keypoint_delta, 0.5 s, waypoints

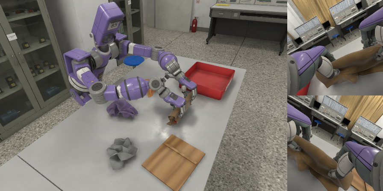R 179 670 762, 24 97 1, 83 -20 -52, 19, tips 16 14 124, 21 49 125, 2 46 125, -13 47 122. L 248 670 874, 9 97 -22, -83 20 52, 5, tips 17 -35 123, 22 -57 124, 8 -52 127, -13 -48 122. Base. Camera 1543, -2 59 81, 100 4 0

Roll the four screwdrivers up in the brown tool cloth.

R481515511503497498478505514t501531493i498482492m502493496r500501500 L481514512496500502488504507t501477491i499510497m497512494r500499500 B500500500
